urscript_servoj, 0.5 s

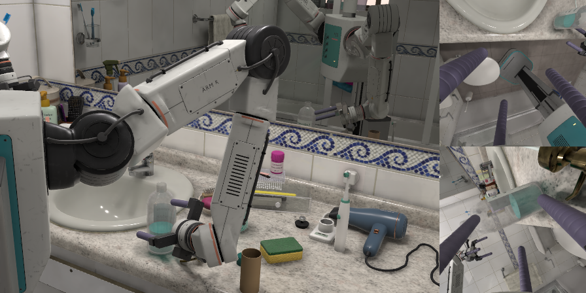R joints 145 56 -57 138 126 -97 -111, 339 -416 952, 92 24 -31, -13 -55 -83, 115. L joints 135 -2 41 80 13 -79 25, 566 -95 1138, -22 -21 -95, -54 -79 30, 116. Torso joints 804. Camera -753 -169 1551, 89 -31 -33, -32 -95 4
servoj([2.5236, 0.9814, -1.0026, 2.4137, 2.1992, -1.6988, -1.9443]) # right
rq_move(1) # right
servoj([2.3591, -0.0262, 0.7151, 1.3955, 0.2184, -1.3837, 0.4385]) # left
rq_move(0) # left
set_torso([0.804])

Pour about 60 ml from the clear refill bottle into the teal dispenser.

servoj([2.5001, 1.0161, -0.7990, 2.3738, 2.2607, -1.5240, -2.0365]) # right
servoj([2.3597, -0.0258, 0.7152, 1.3965, 0.2185, -1.3835, 0.4385]) # left
